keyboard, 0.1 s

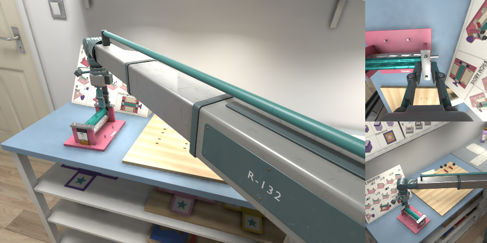R -312 425 828, 0 100 0, 16 0 99, 23. Base. Camera 529, 3 52 85, 100 -5 0

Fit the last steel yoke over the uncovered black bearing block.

> z9
